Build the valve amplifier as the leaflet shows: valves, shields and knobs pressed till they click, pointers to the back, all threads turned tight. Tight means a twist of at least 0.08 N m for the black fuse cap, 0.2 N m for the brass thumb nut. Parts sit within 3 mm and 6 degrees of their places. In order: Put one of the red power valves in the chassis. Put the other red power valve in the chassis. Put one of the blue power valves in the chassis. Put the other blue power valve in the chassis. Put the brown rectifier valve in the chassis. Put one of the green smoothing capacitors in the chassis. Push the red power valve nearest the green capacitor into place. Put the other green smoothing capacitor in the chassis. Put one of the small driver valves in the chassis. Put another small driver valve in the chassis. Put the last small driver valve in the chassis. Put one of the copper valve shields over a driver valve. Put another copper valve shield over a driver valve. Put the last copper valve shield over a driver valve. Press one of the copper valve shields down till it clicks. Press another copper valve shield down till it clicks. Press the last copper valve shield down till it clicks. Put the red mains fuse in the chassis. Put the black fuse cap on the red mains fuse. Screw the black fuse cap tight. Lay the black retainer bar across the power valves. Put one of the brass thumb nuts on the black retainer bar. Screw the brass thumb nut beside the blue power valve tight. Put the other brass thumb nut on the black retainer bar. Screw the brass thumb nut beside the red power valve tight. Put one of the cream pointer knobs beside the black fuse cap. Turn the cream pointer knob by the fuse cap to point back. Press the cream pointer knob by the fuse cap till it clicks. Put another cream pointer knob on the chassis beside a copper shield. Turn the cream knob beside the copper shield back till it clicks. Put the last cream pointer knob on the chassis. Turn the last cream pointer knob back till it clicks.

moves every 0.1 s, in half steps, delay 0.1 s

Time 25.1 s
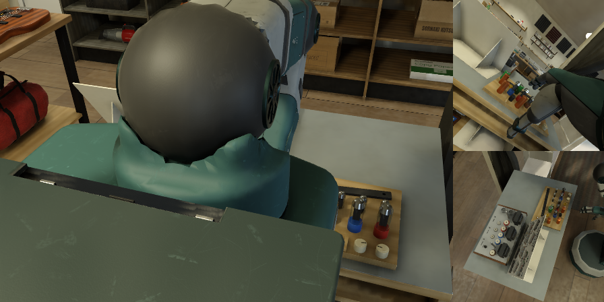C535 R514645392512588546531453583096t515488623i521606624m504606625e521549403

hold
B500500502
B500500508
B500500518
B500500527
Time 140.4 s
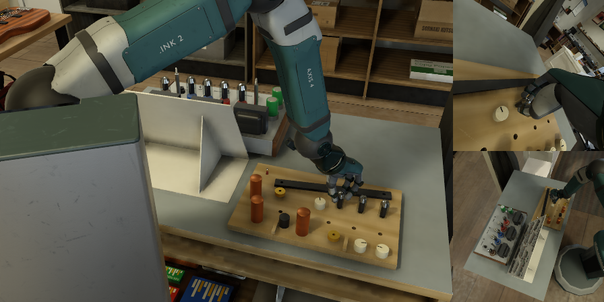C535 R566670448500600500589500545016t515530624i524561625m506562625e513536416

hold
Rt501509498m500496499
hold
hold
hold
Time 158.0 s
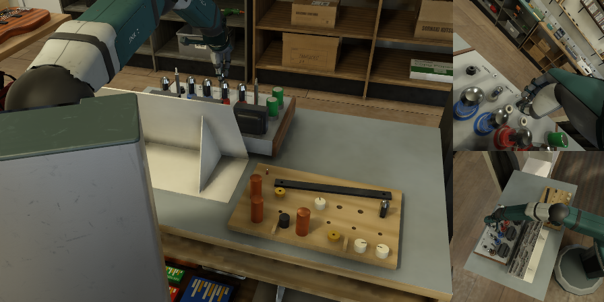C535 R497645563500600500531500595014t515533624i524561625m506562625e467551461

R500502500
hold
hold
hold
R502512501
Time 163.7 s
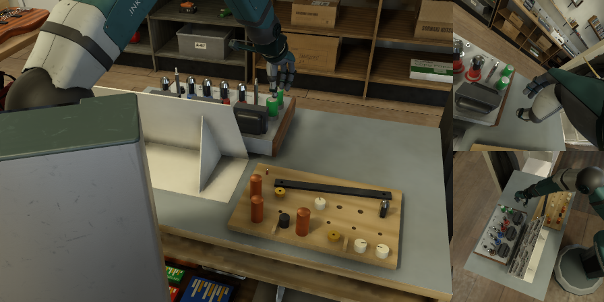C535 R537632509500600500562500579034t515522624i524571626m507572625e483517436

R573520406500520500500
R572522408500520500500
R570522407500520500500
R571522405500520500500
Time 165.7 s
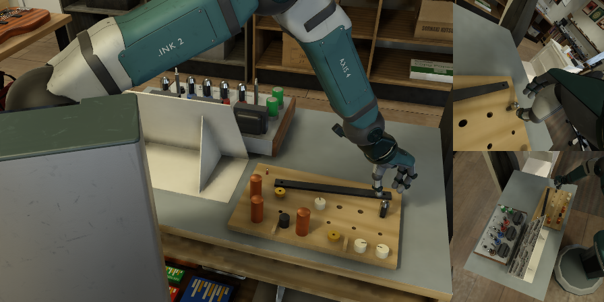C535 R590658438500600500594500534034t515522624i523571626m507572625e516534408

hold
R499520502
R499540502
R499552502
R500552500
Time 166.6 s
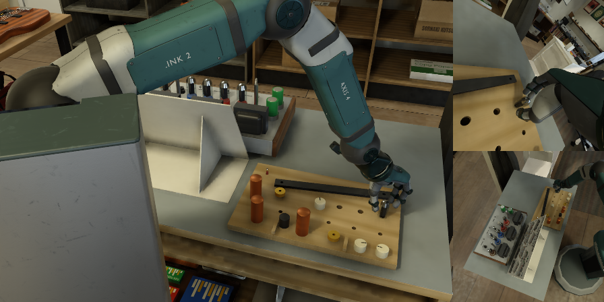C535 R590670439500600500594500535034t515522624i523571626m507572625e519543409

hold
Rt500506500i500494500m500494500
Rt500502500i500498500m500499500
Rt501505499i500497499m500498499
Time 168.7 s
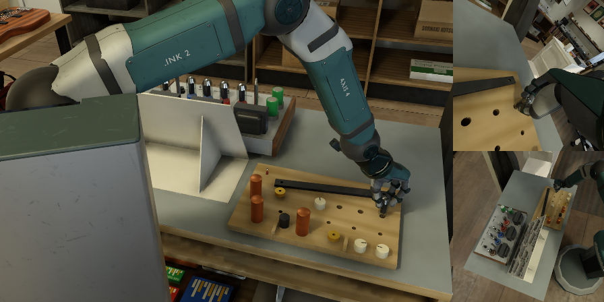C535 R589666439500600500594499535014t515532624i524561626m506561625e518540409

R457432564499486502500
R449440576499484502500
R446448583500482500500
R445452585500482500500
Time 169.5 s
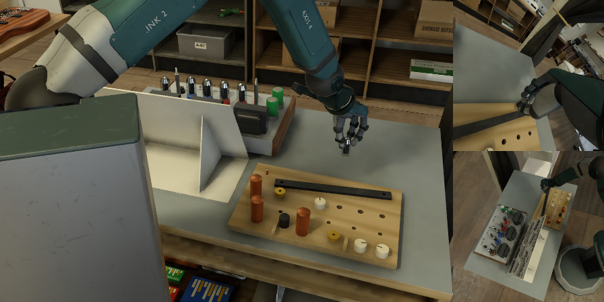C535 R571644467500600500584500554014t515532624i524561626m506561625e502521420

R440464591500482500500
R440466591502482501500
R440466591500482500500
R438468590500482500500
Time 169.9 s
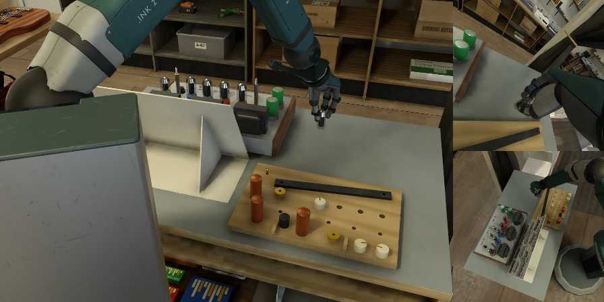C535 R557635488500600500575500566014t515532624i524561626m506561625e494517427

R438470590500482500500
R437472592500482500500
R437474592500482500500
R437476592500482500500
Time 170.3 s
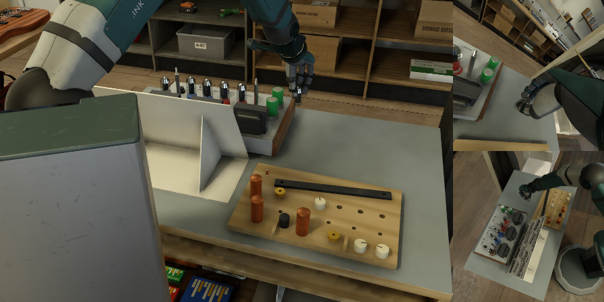C535 R545629507500600500565500576014t515532624i524561626m506561625e487516433

R437480592500482500500
R436484594500484500500
R436490594502484501500
R435496591502484501500
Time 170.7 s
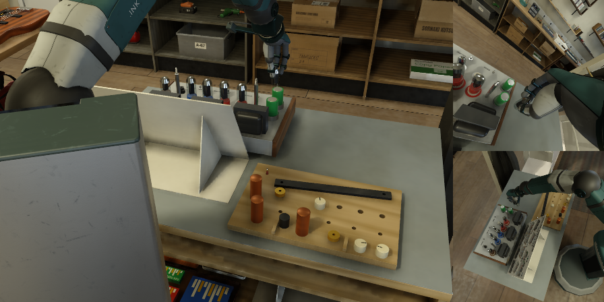C535 R532624526500600500554500584014t515532624i524561626m506561625e480520440

R436506589500484500500
R438518590500486500500
R443540584502488501500
R451560572503488499500
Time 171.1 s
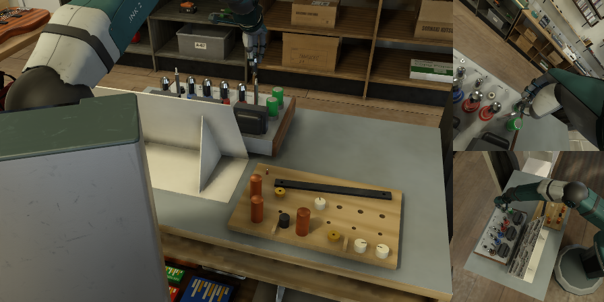C535 R521625543500600499545501589014t515532624i524561626m506561625e476529450

R464580554503492499500
R476590533502496501500
R489578515
R498556504
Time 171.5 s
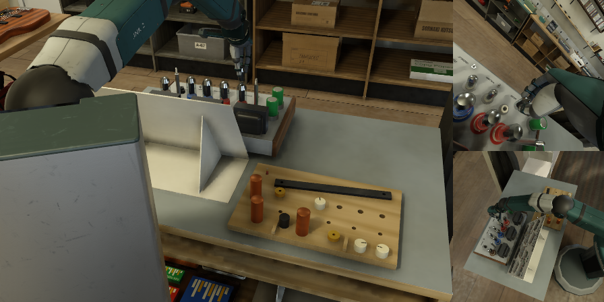C535 R511641557500600499539501592014t515532624i524561626m506561625e474547457

R500528500
R500512500
R500502500501498498500
Ri499494497m500497499
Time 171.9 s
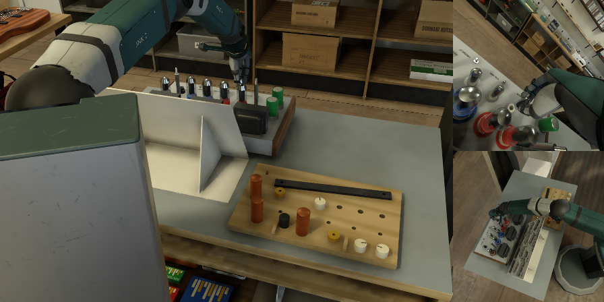C535 R511649558500600500539500592014t515532624i524561626m506561625e474553459

R500500500500500500500
hold
hold
R500516500
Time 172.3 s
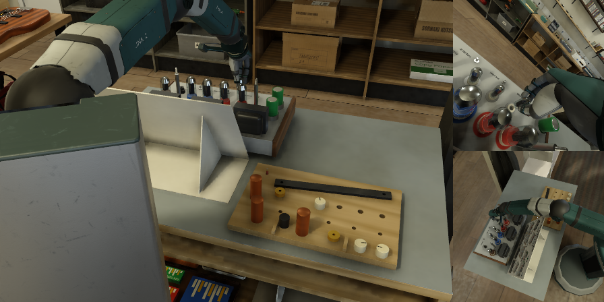C535 R511649558500600500538500593014t515532624i524561625m506561625e474553459

R498530499
R497532501
R499522502
R500514500
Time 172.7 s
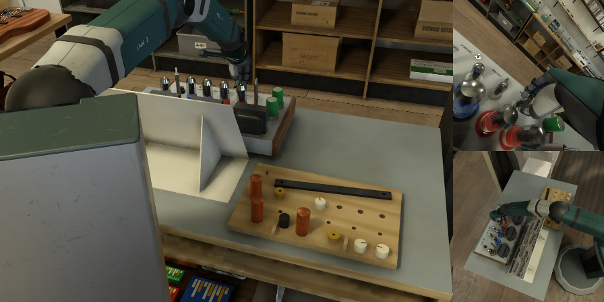C535 R510654558500600500538500593014t515532624i524561625m506561625e474557459

R500508500
R500508500
hold
hold
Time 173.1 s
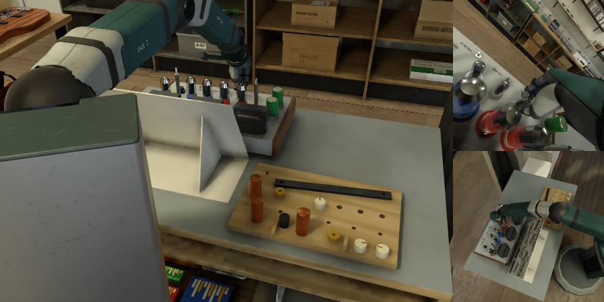C535 R511655558500600500538500593014t515532624i524560624m506561625e474559459

R499516497t501513496i499494498m500496498
R499524497t503523491i498489496m500490496
R498528499t505533485i497484494m499486494
R498528499i497484494m499485493
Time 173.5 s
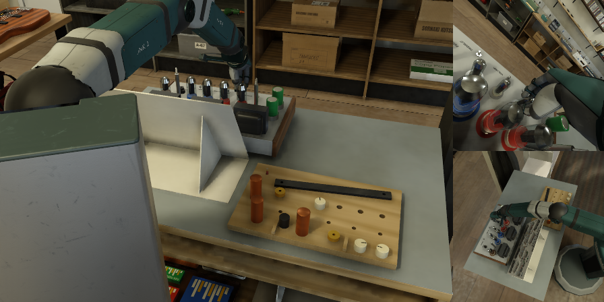C535 R511657558500600501538499592012t514533624i524560624m506561624e474560459

R498530499
Ri498485495m500485493
hold
hold
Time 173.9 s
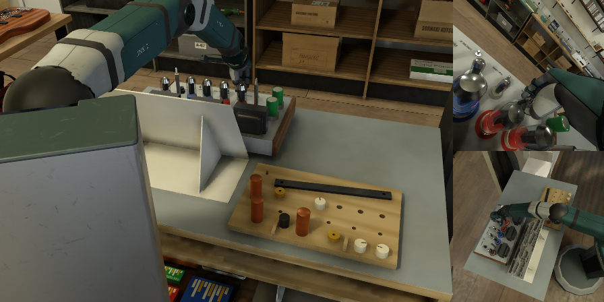C535 R511657558501600501538499592011t513534623i523559624m505561624e474561459

R496520498
R498512499
R498504499t506530486i497486494
R499498497t505529487i497487495m500486494
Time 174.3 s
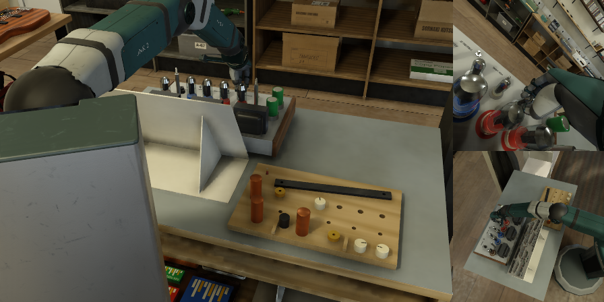C535 R511657558500600501538499592011t513534623i524559625m506561624e474560459

hold
R500498500t505527488
Rt505526489i497487495m499486494
Ri497488495
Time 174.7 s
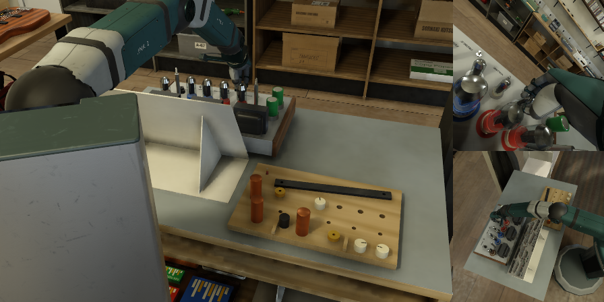C535 R511656558500600500538500593011t514534623i525559625m506562625e474559459

Rt503519493i498491497m500490496
Rt501507498i499497499m501497499
Rt500499500i500501500m501501500
Rt500497500i500503500m500503500
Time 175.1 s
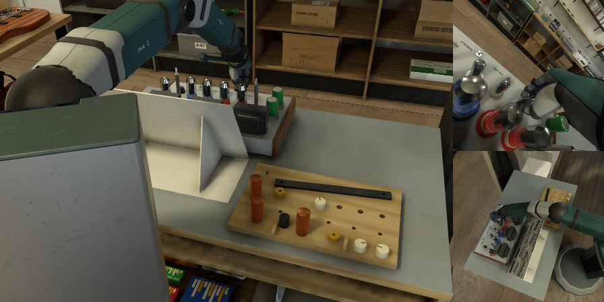C535 R511656558500600500538500593013t514533624i525560625m506562625e474559459

Rt500496500i500505500m500505500
Rt501494500i500506500m500506500
Ri499504500m500503500
Rt501497501
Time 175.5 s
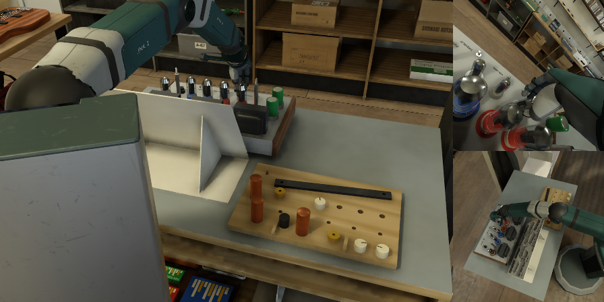C535 R511656558500600500538500593023t514529624i525565625m507567625e474559459

Rm500499500
hold
hold
R498482499
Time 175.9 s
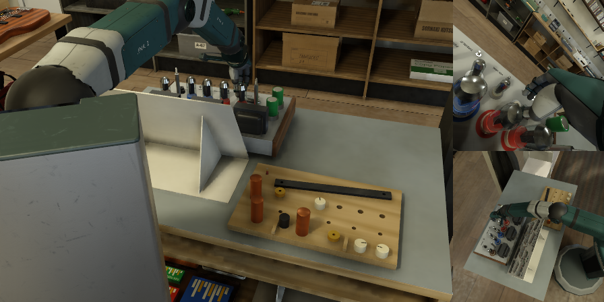C535 R511656558500600500538500593027t515526625i524567625m506568625e474559459

R501460498
R511432496500502500500
R519414491
R527412488500504500500
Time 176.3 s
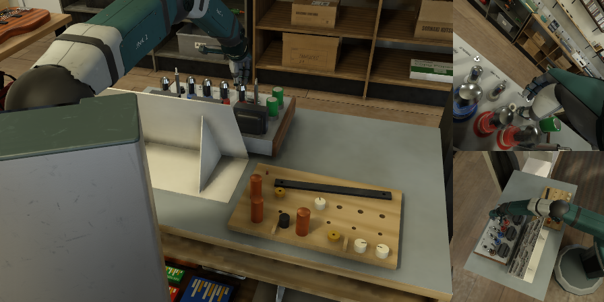C535 R511651558500600500538500592027t515526625i524567625m507567625e474553458

R533426487500506500500
R527460490
R516494494497502501500
R508510497
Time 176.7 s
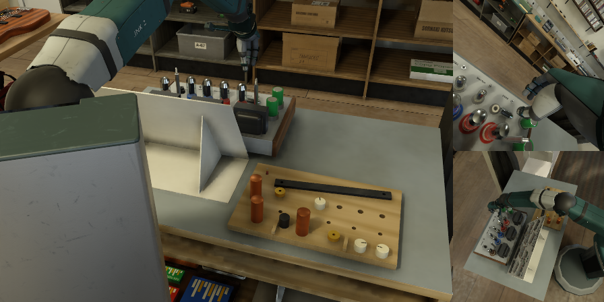C535 R517633555500600501541499591027t515526625i524567625m507567625e475542455

hold
R501502498
R501502498
hold
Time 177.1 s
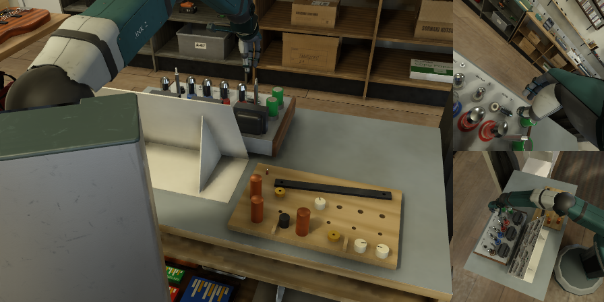C535 R518635555500600500542500591027t515526625i524567625m507567625e476543455

hold
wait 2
Rt500496501i500506502m500496498
Rt500485502i498518503m499484486
Rt500472501i495529501m499479469
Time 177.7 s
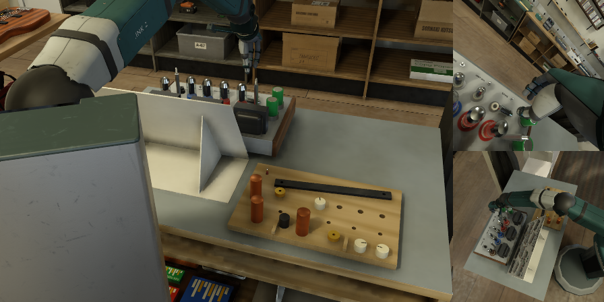C535 R518635555500600500542500591027t515526625i524567625m507567625e476544455

Rt500468498i495530497m499483459
Rt501477496i494520495m501493467
Rm501498484
Rm501499494
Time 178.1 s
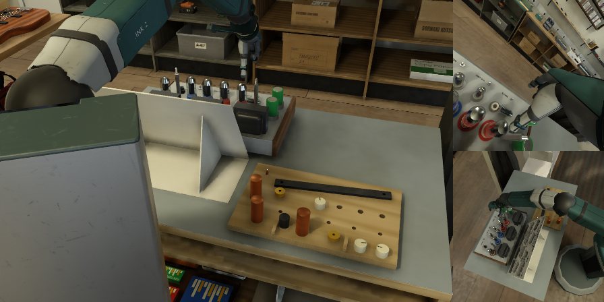C535 R518635555500600500542500591066t515492624i518602625m505544582e476544455

Ri499503499m500500497
hold
hold
Rm500500499
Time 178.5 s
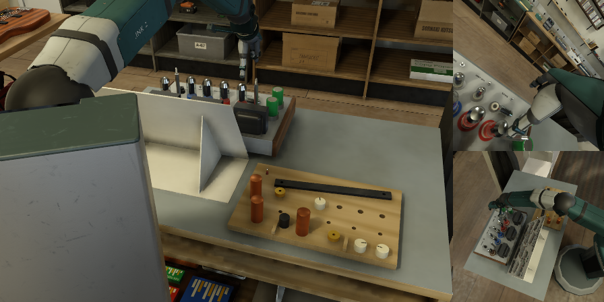C535 R518635555500600500542500591071t515488623i516604624m506544575e476544455

Rt500506501i500497501
R502500501499498497500t500517501i500489501
R504502502495494496500i500489501
R505504503492486494500t500513500i500487500
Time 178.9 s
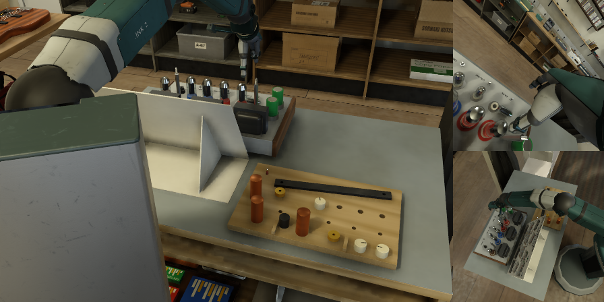C535 R518635555501600499541500591062t516495624i516600625m506544574e476544455

R509506504489482490500t500513500i500488500
R507508503489482490500t499515500i499487500
R505506503492486494500t500514500i500488500
Rt500510500i500488500
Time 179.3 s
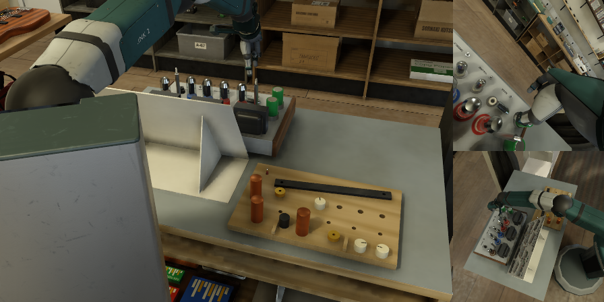C535 R520636555508599492529506595032t515516624i515581625m506544574e477549456

R502498501498498499500t500499500i500498500
Rt500503499i500495499m500500498
R500500500t500499500i500499500m500500501
Rt500503500i500495500m500500499
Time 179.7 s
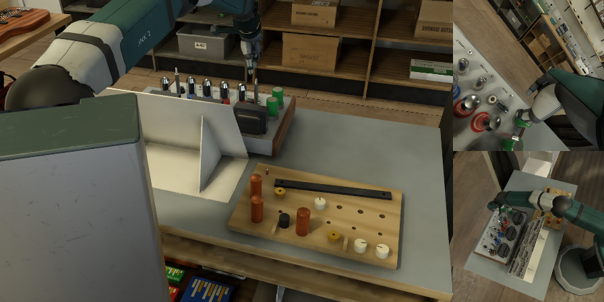C535 R521636556508599490528507596022t515521624i515573625m506544573e477551457

Rt500500501i500499500m500500501
Rt500502500i500498500
Rt500503500i500497500
R500510500
R500524500i500499500
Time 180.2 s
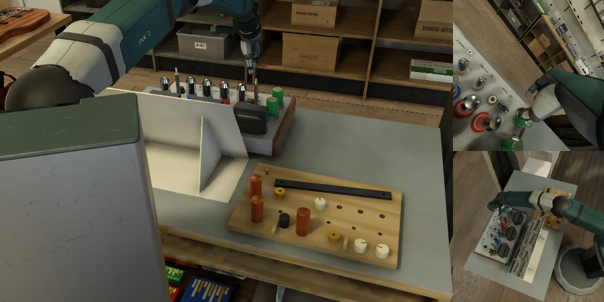C535 R520636556508599491528507596018t515524624i516570625m506543574e477551457

R501536498t500503500i500498500
R501540498t499500500i500499500
R501544498t500499500
R500546500t500499500
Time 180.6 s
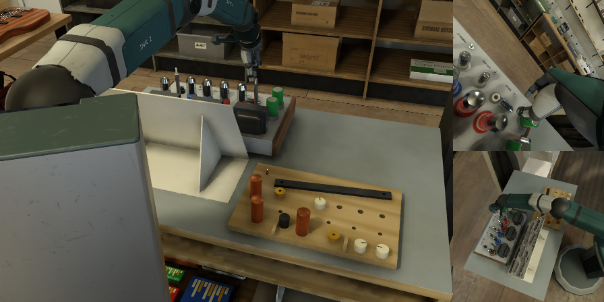C535 R521644555508599490528507596016t515525624i516569625m506543574e477555457

R500550500
R500552500
R500552500
R500550500
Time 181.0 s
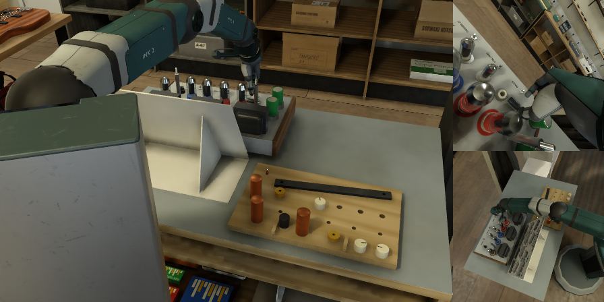C535 R521655555508599490528507596017t515525624i516569625m506543574e478564458

R500542500
R500532500
R500520500
R500512500
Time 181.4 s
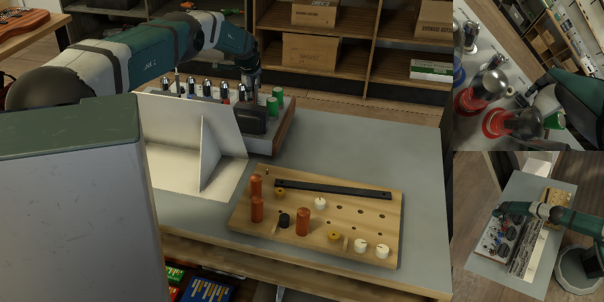C535 R521663555508599490528507596017t515525624i516569625m506543574e478573458

hold
hold
Rt500504500i499497500
Rt500505500i500490500
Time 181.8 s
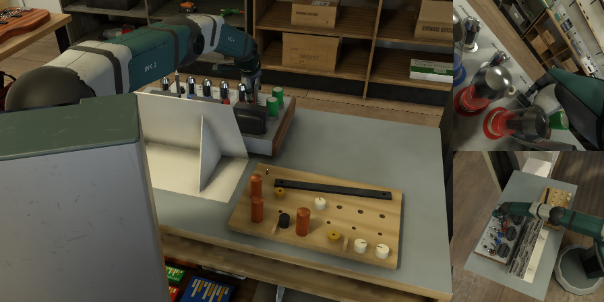C535 R521664555508599491528507596016t515525624i516569625m506543574e477575458

Rt500505500i500495500
Rt500505500i500494500
Rt500501499i500498499
Rt500504498i501493498m500500499
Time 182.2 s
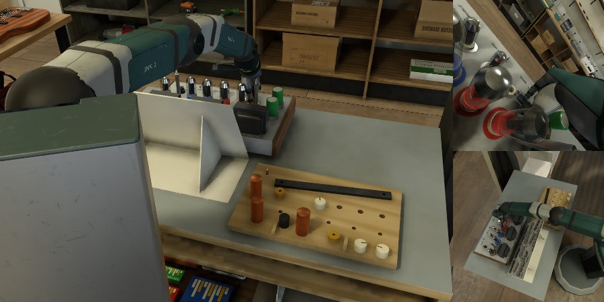C535 R521664555508599491528507596009t515529625i515563626m506544574e477575458

Rt501507498i502491497m500500497
Ri501493498
Rm500500497
Rm500500497
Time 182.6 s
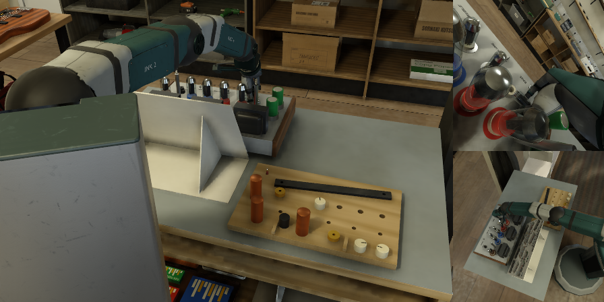C535 R521664555508599491528507596008t515529624i516561625m506544572e477575458

Rm500500497
Rm500500497
R500494500
R500484500m500500497
